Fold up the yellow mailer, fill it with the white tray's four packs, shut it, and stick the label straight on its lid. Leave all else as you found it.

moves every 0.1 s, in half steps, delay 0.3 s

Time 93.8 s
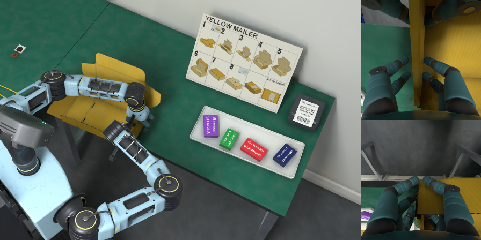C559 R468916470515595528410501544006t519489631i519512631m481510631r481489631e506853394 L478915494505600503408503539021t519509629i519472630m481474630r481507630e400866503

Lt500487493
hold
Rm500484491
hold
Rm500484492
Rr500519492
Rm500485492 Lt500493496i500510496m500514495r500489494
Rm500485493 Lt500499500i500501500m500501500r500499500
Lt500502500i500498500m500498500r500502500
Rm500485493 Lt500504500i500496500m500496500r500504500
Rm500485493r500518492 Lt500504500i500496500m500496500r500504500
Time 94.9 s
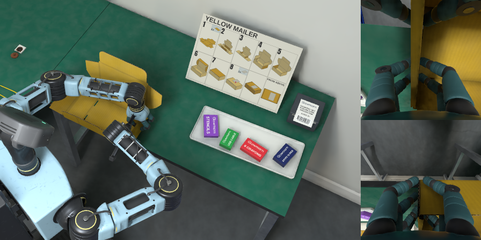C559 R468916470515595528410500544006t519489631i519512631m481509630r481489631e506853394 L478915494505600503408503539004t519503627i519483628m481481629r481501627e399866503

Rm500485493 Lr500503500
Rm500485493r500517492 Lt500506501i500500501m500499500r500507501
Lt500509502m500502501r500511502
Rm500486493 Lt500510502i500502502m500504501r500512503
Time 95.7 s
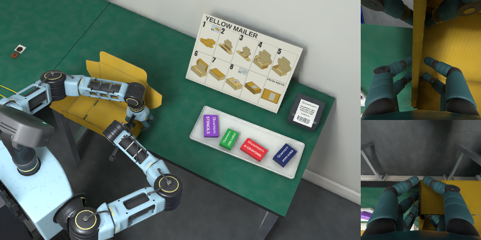C559 R468916470514595528410500544006t519489631i519512631m481510631r481490631e505853394 L478915494505600503408503539021t519517630i519480630m481478630r481515630e400866503

Rr500515492 L498452499
L498422499
L498402499
Rr500514493 L488406499496504502500
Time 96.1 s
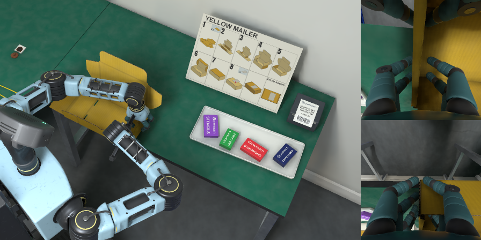C559 R468916470514595528410500544006t519489631i519512631m481511631r481491631e506853394 L478914494505600503408503539024t519520631i519479631m481479631r481520631e400866503

L468432498492512507500
L458460498491516508500
Rr500513493 L464482497494514508500t500501500
hold
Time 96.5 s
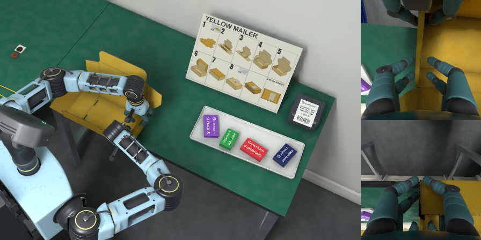C559 R468916470514595528410500544006t519489631i519512631m481511631r481490631e505853394 L477899494505600502409504541024t519520631i519479631m481479631r481520631e400861505

Rm500486494r500513494
Rm500487494 L497498498499502502500
hold
Rr500513494
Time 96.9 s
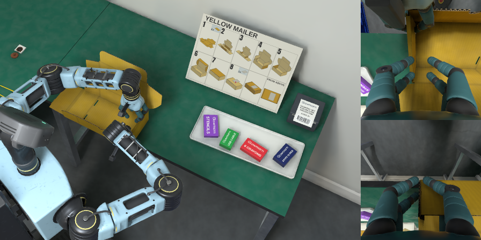C559 R468916470514595528410500544006t519489631i519512631m481510631r481490630e506853394 L472897493502600499411502546025t519521631i519479631m481479631r481520631e398860506

L500502497e502492501
L499512494e500498500
Rm500487495r500512495 L499518494
L499522494
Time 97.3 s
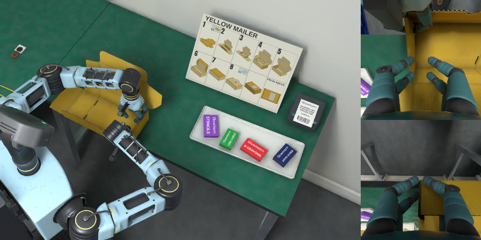C559 R468916470514595528410500544006t519489631i519512631m481510631r481490630e505853394 L472897493501600499411502546025t519521631i519479631m481479631r481520631e398860506

L498524496
Rm500488495 L498524496
Rr500512495 L500522497
hold
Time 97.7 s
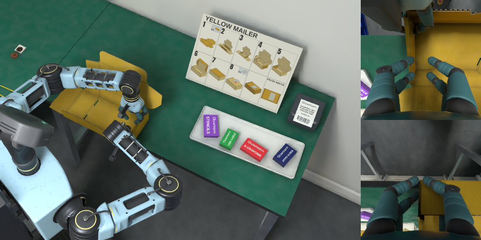C559 R468916470514595528410500544006t519489631i519512631m481510631r481490631e505853394 L472900493501600499411502546025t519521631i519480631m481480631r481520631e398861506

Rr500512495 Li500497501m500496501
Rm500489495 Li500496501
Li500495501m500495501
hold
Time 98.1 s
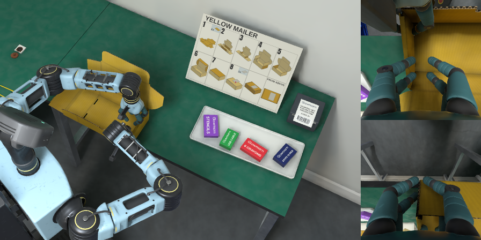C559 R468916470514595528410500544006t519489631i519512631m481510631r481489631e505853394 L472903493501600499411502546022t519521631i519482630m481482630r481520631e397862506

Rm500490495 Li500495501m500496501
Lm500496501
Rm500490496 Li500495502
L498496499t500498499i500501500m500501500r500497499
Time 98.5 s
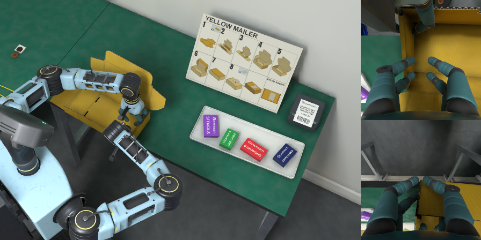C559 R468916470514595528410500544006t519489631i519512631m481510631r481489631e505853394 L472903493502600499411502546024t519521631i519481630m481480631r481520631e397862506

Rm500491496 L498486499t500494498i500507498m500508497r500491497
L500472497500498500500t500491497i500513495m500514495r500486495
L500456497500494500500t500491497i500514495m500515495r500486495
L504454495498480499500t500503502i500495502m500496502r500506502e508466506
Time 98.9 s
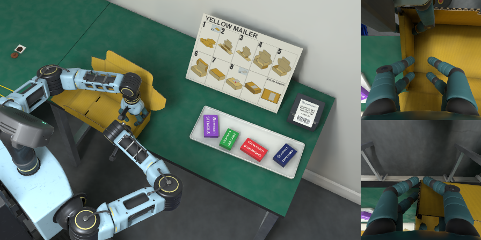C559 R468916470514595528410500545006t519489631i519512631m481510631r481489631e505853394 L472903493501600498411502546021t519519630i519482630m481481631r481518630e397862506

L508466493496456499500r500510504e510472503
L512480494493430499500e510482500
L515490491488414499500
Rm500491496r500511496 L517496491488406499500
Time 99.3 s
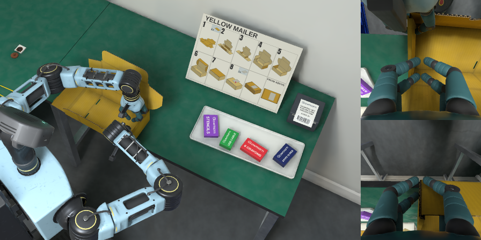C559 R468916470514595528410500544006t519489631i519512631m481511631r481490631e505853394 L473897492502600498408503539014t519516630i519487629m481487629r481514629e398858507

L517498491487404497500
Rr500510496 L517500491490404497500
L517498491490404497500
L516500490490404497500m500499500
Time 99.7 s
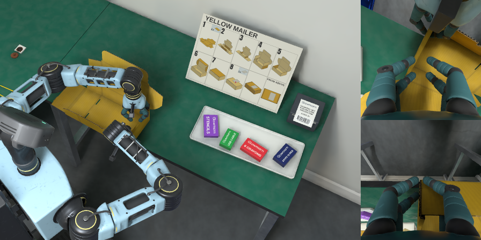C559 R468916470514595528410500544006t519489631i519512631m481511631r481490631e506853394 L476896491504600494400504493021t519519631i519481631m481482631r481518631e400858506

Rr500509496 L517498488488404499500
Rm500490496 L517498488487404497500
L517500488487404497500e502512494
L515498491490416497500
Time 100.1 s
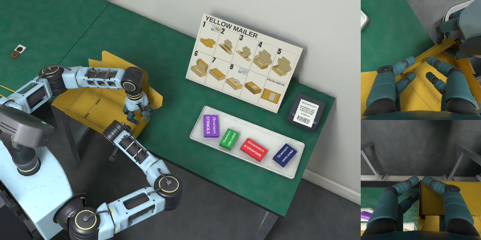C559 R468916470514595528410500544006t519489631i519512631m481511631r481490631e506853394 L479896490510599492416503445021t519519631i519481631m481481631r481519631e400861505

Rr500508496 L509500495494442498500
hold
hold
Rr500508497 L500498497
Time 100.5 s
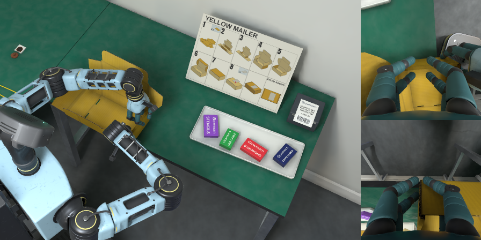C559 R468916470514595528410500544006t519489631i519512631m481511631r481490631e505853394 L481896489515599491449500414021t519519631i519481631m481481631r481519631e400863504

hold
hold
Rr500508497 L502510494505504509500
L503522490510506516500
Rr500507497 L503528490509506517500
